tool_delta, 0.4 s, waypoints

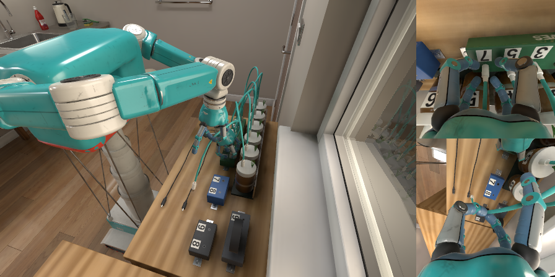R -3 426 486, -7 100 -1, 73 5 -68, 0, tips 0 -6 113, 75 0 122, 0 8 113, -75 0 122. L 72 619 608, 26 96 -10, -38 20 90, 38, tips 0 30 120, 23 0 119, 0 -21 118, -21 0 118. Base. Camera 672, -2 66 75, 100 4 0

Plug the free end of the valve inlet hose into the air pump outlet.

R500500500500500500499t500509493i500500500m500485489r500500500 L529517457511504501535t500513503i520500504m500478505r478500505 B500500500
